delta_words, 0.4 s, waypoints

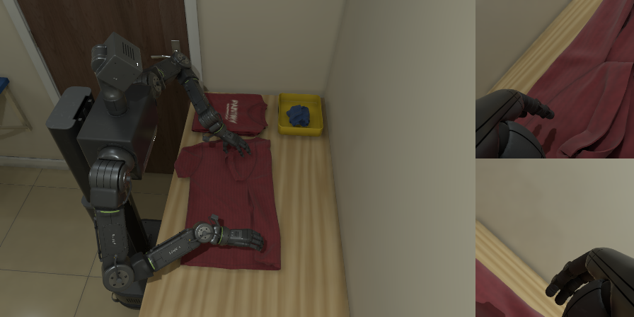R 67 1188 625, 56 83 -1, 83 -56 -3, 28, tips 13 19 104, 18 59 105, 3 60 105, -11 60 102, -23 62 92. L -18 1223 1084, 4 100 -1, -97 4 25, 76, tips 11 -15 105, 17 -89 104, 4 -117 96, -13 -112 91, -29 -98 78. Base. Camera 1265, 0 76 65, 100 -1 0

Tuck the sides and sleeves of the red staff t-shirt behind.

R right 0 open 1t500500500i500500500m500501500r500500500l500500500 L right 1 down 2 tipleft 2 open 1t500500500i500500501m500500500r500500500l500499499 B500500500
